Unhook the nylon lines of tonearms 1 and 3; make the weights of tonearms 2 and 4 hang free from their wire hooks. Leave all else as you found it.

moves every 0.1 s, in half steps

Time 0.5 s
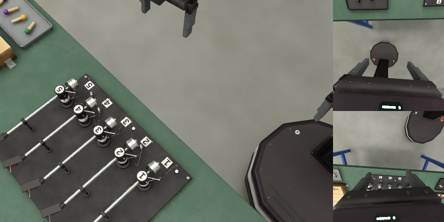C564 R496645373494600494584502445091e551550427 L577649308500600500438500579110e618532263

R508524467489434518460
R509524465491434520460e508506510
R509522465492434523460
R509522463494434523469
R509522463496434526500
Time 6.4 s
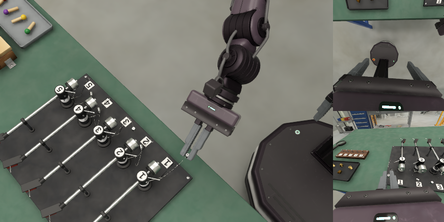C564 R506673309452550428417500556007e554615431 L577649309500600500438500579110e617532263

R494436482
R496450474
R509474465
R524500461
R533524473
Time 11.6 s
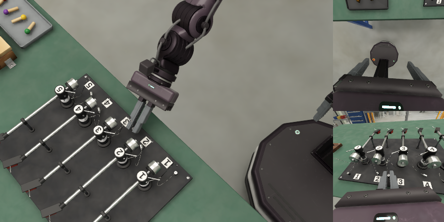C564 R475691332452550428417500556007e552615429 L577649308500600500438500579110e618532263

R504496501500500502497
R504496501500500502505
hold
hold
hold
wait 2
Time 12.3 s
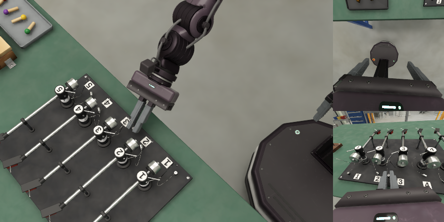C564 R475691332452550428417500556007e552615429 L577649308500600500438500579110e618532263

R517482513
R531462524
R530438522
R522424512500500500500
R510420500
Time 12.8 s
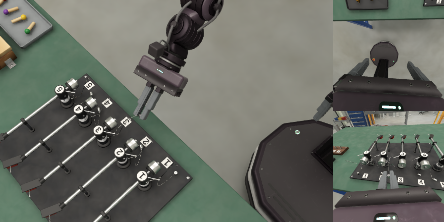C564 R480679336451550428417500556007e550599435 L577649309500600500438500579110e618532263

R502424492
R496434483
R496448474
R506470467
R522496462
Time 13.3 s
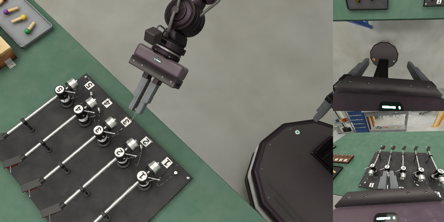C564 R480664330452550428417500556007e548588434 L577649308500600500438500579110e618532263

R533522473
R537540491
R533554508
R522560518
R507564522
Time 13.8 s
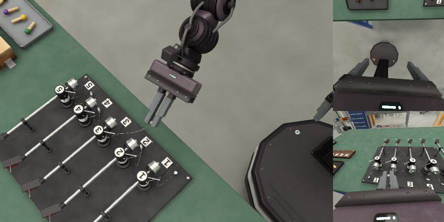C564 R487676329452550428417500556007e551599435 L577649308500600500438500579110e618532263

R492564525
R476556521
R464550514
R457536506
R459524498
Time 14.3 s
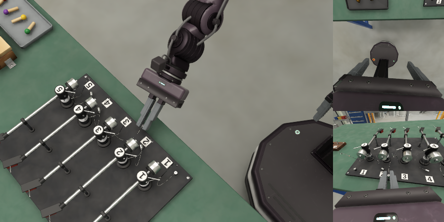C564 R479691333452550428417500556007e553613431 L577649308500600500438500579110e618532263

R470518495
R485514494500500500515
R494506499
hold
hold
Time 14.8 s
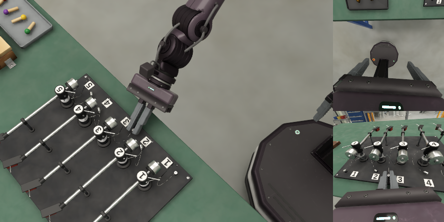C564 R474695332452550428417500556008e553618428 L577649308500600500438500579110e618532263

hold
hold
R502498499
hold
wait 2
R517482523
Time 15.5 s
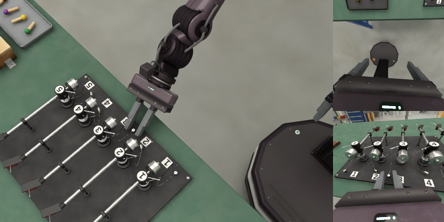C564 R474695332452550428417500556022e553618428 L577649308500600500438500579110e618532263

R530468538500498500497e506452534
R526476521500486500500e500472516
R513492491500474500500
R504498476500468500500
R504500476500466500500
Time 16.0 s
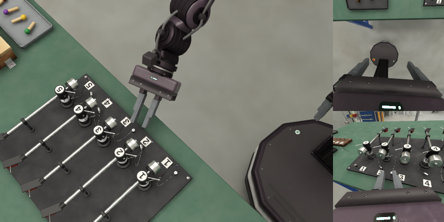C564 R479691334464550421409500542019e552612430 L577649309500600500438500579110e618532263

R505498479500466500500
R509498480500466500500
R509498480502466500500
R507498479502468500500
R505498479500468500500
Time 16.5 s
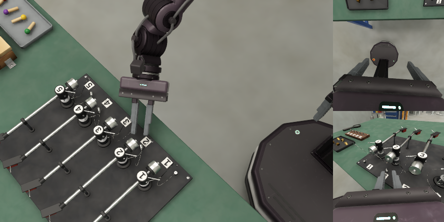C564 R480691328491550414401500511019e545615422 L577649309500600500439500579110e618532263

R507498481500470500500
R505496487500482500500
hold
hold
hold
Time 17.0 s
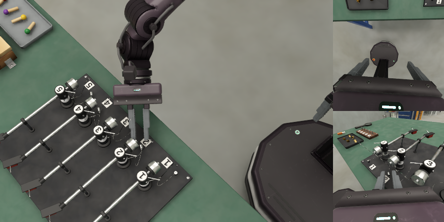C564 R480691326503550413400500497019e540616415 L577649308500600500438500579110e618532263

hold
hold
R503508488
R504516476
R504516474
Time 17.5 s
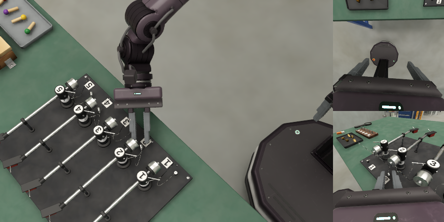C564 R480693323503550413400500497019e540618412 L577649308500600500438500579110e618532263

R502508482
R504504491
hold
hold
R502498499500500500497
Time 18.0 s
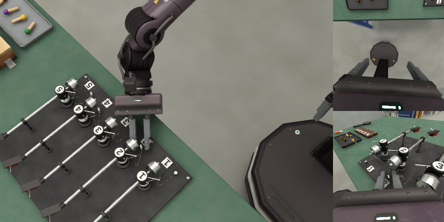C564 R480695321503550413400500497019e539619410 L577649309500600500438500579110e618532263

hold
R504498499500500500497
hold
hold
R504498501500500500497
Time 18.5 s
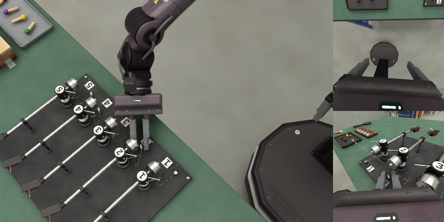C564 R480695321503550413400500497016e539619410 L577649308500600500438500579110e618532263

hold
R502498500500500500497
hold
R504498499500500500497
hold
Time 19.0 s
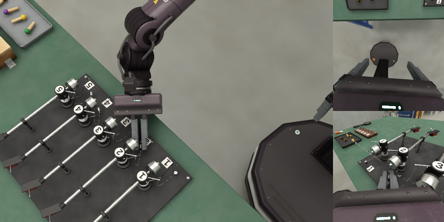C564 R480695321503550413400501497007e539619410 L577649308500600500438500579110e618532263

hold
hold
hold
R517488504502506500500
R533476506502514500500
R551470502500522502500
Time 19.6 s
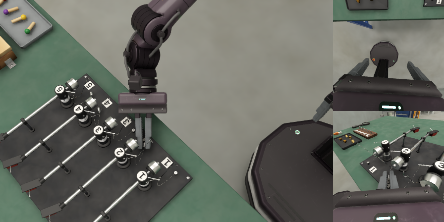C564 R483693321499551414400501502007e543618417 L577649308500600500438500579110e618532263

R565468496500526502500
R566460490500530502500
R557448487498534501500
R538434487498534500500
R517424488500534500500
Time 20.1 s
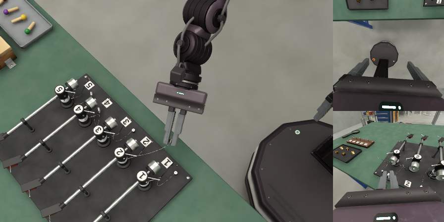C564 R498681319474550418405500531007e551607432 L577649308500600500438500579110e618532263

R497422487500532500500
R485424486498530500500
R472430489498526500500
R465442493500520500500
R468464511
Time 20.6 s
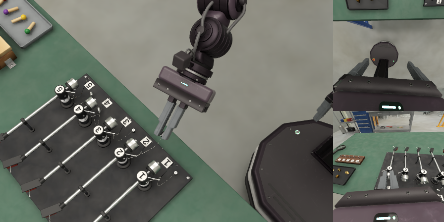C564 R492662316453550427416501555007e549598433 L577649308500600500438500579110e617532263

R479486526500504502500
R492498523
hold
R504498501
hold
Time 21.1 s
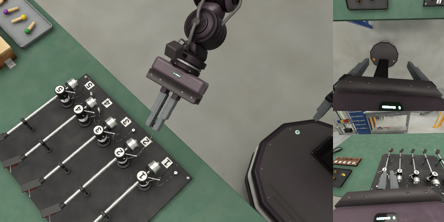C564 R489660320452550428417500556007e548593434 L577649309500600500438500579110e617532263

hold
hold
R509512506
R514524510
R517520506
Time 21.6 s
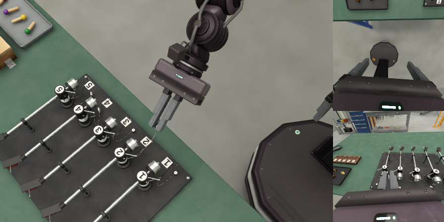C564 R490664321452550428417500556007e548593434 L577649308500600500438500579110e618532263

R516510500
R524508487
R531512477
R533522475
R531532483
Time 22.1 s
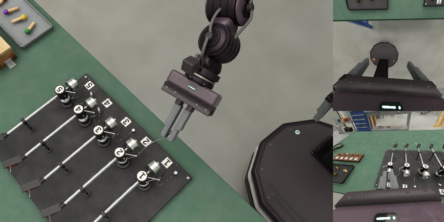C564 R497669317452550428417500556007e550601434 L577649308500600500438500579110e618532263

R524538496
R517544506
R509546513
R498544516
R484542515
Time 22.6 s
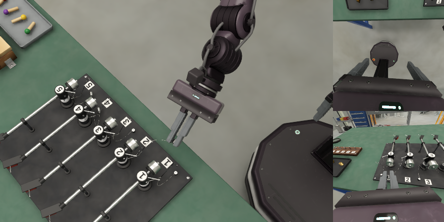C564 R498681319452550428417500556007e553609433 L577649308500600500438500579110e617532263

R474540512
R467532508
R463524501
R467514494
R476506490
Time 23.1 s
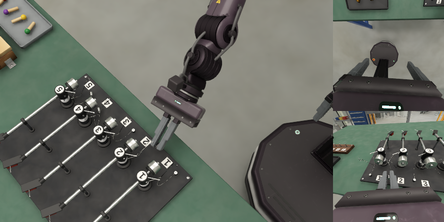C564 R489689319452550428417500556007e554617429 L577649308500600500438500579110e617532263

R489502495
hold
hold
R504496501
hold
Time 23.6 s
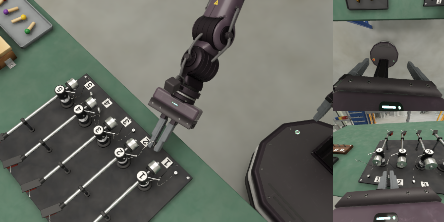C564 R488689319452550428417500556007e553618428 L577649309500600500438500579110e618532263

hold
R502498499500500500517
hold
hold
hold
hold
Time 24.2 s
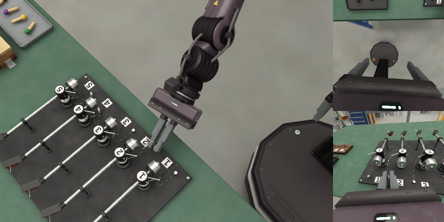C564 R488689319452550428417500556014e553618428 L577649308500600500438500579110e617532263

R502498500
R503498503
R514494518
R522492536500500500497
R494494548500492500500
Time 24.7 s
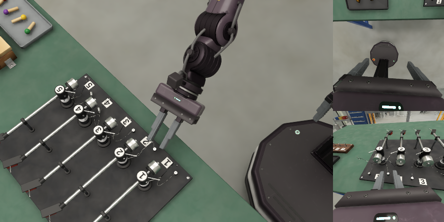C564 R490688323452550428417500556024e554614431 L577649308500600500438500579110e617532263

R454498550500482500500
R427500554500476500500
R419504558502474500500
R419504560502474500500
R423502561500474500500
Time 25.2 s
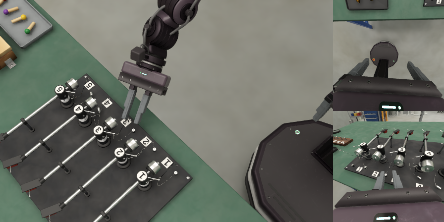C564 R471689339468550420407500537021e549611429 L577649308500600500438500579110e617532263

R435500554500478500500
R446500544500482500497
R451502537500482500500
R461504523500482500500
R473510510500484500500
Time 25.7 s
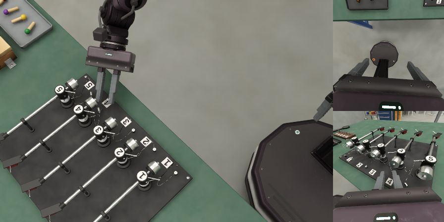C564 R456691350484550415402501518018e537614412 L577649308500600500438500579110e618532263

R479502503502488500500
R487492501501494502500
R500492502
hold
hold
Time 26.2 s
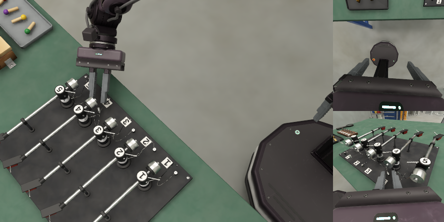C564 R452691351489550414401500512018e532613400 L577649308500600500438500579110e618532263

hold
hold
hold
hold
hold
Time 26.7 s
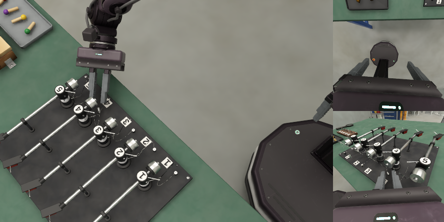C564 R452692351489550414401500513018e532614400 L577649308500600500438500579110e618532263

hold
hold
R509494498
hold
hold
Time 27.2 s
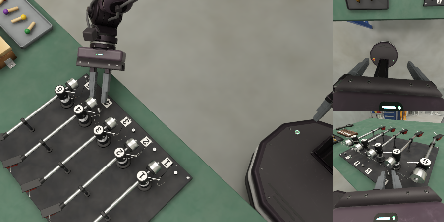C564 R453691351489550414401500513018e532613401 L577649308500600500438500579110e618532263

hold
R505506489
R503514478
R502514474
R503508480
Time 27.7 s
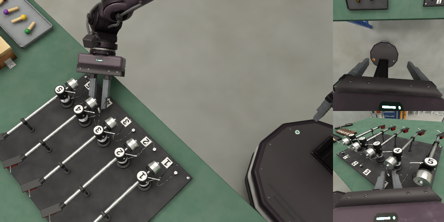C564 R452694347489550414401500513018e531615396 L577649308500600500438500579110e618532263

R505502489
hold
R506496500
R506496500500500500497
hold
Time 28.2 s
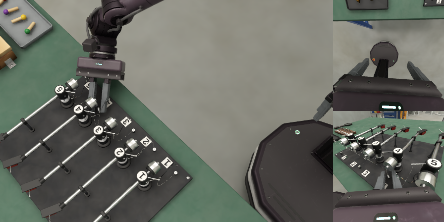C564 R452695346489550414401500513018e531616394 L577649309500600500439500579110e618532263

hold
hold
hold
R506496500500500500497
hold
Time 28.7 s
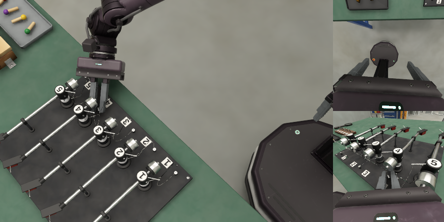C564 R452695346489550414401500512012e531616394 L577649308500600500438500579110e618532263

R506496500502500500497
hold
R506496500500500500497
hold
hold
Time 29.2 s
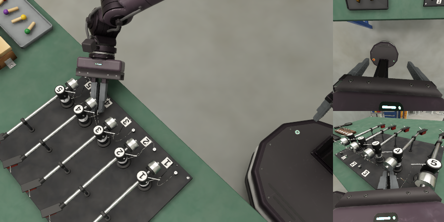C564 R452695346490550414401500512007e531616394 L577649308500600500438500579110e618532263

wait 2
R507496504
R508494510
R507496512
R507496512500500500506
hold
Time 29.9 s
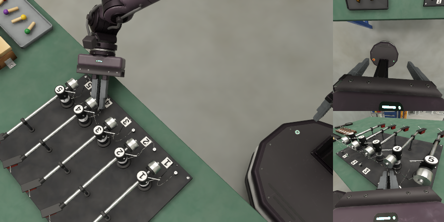C564 R452695348490550414401501512007e531616395 L577649308500600500438500579110e618532263

hold
hold
hold
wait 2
R506496493
R505496487500500502497
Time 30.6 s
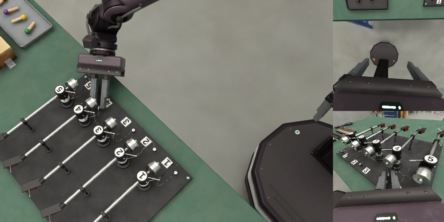C564 R452695348490550414401501512013e531616395 L577649308500600500438500579110e618532263

hold
R507496496500500500500
hold
R507496498500500500497
hold
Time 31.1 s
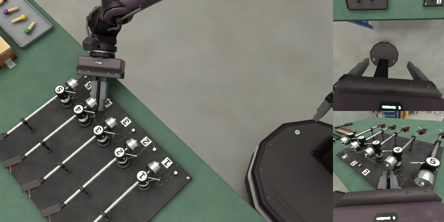C564 R452695347490550414401500512008e531616394 L577649308500600500438500579110e618532263

hold
hold
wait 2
R522492503500506500500
R537480507500510500500
R547472510500512500500e547490617
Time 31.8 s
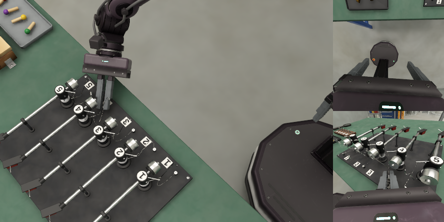C564 R456693347485550415402500517007e535615406 L577649308500600500438500579110e618532263

R551472502500512500500e551482601
R557472496500514502500e545474585
R560466492500518502500e543458577
R563454489500522500500
R547434487500524500500
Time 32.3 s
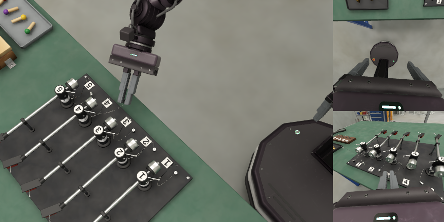C564 R471684346471551419406500534007e548604431 L577649308500600500438500579110e618532263

R526420488498526500500
R505418487498526501500
R489422485498522500500
R472428487500518500500
R463440493500514500500
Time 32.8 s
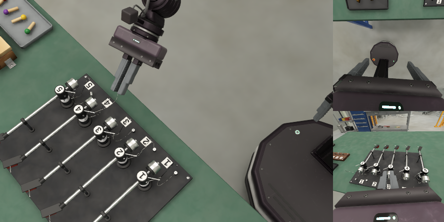C564 R468663343454550427415500553007e547583434 L577649308500600500438500579110e617532263

R468464511500508500500
R481484528500504502500
R492494523
hold
R504498501
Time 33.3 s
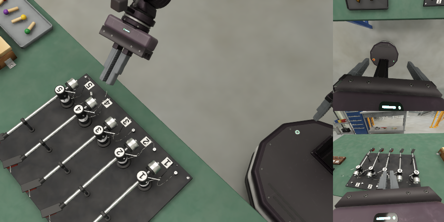C564 R464660347452550428417500556007e547580434 L577649309500600500439500579110e618532263

hold
hold
hold
R502498500
R502500500
hold
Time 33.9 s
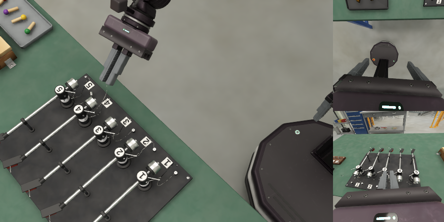C564 R463660347452550428417500556007e547581434 L577649308500600500438500579110e618532263

hold
hold
R509510506
R516524510
R519520507
